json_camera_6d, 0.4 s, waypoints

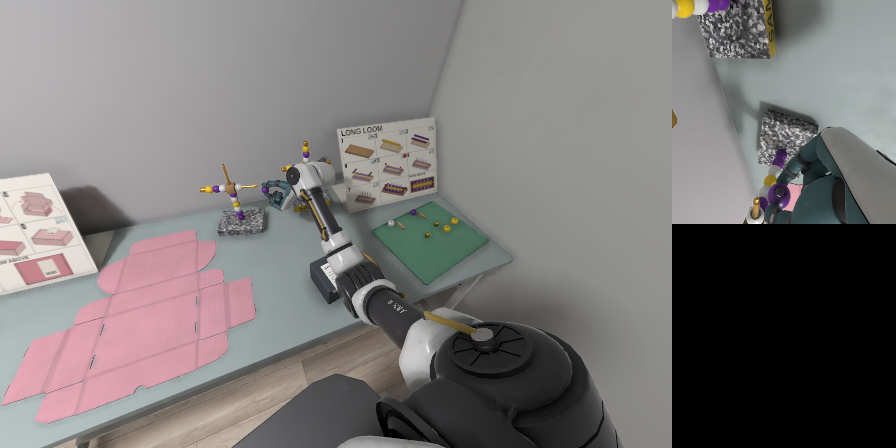R -226 -111 749, -95 -23 23, 0 71 71, 10, tips 15 29 124, 16 63 125, 7 45 63, -10 43 56, -22 41 51. Base. Head -35 41. Camera 628, 4 -71 -70
{"arm": {"position": [-0.226, -0.111, 0.749], "rotation": [0.327, -0.668, 0.669, -0.004, 0.707, 0.708], "gripper": 0.010, "thumb": [0.015, 0.029, 0.124], "index": [0.016, 0.063, 0.125], "middle": [0.007, 0.045, 0.063], "ring": [-0.010, 0.043, 0.056], "little": [-0.022, 0.041, 0.051]}, "base": [0.000, 0.000, 0.000], "head": [-0.619, 0.721]}

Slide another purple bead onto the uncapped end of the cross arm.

{"arm": {"position": [-0.247, -0.125, 0.763], "rotation": [0.327, -0.668, 0.669, -0.004, 0.706, 0.708], "gripper": 0.000, "thumb": [0.015, 0.037, 0.122], "index": [0.017, 0.056, 0.123], "middle": [0.007, 0.045, 0.063], "ring": [-0.010, 0.043, 0.057], "little": [-0.022, 0.042, 0.051]}, "base": [0.000, 0.000, 0.000], "head": [-0.621, 0.722]}
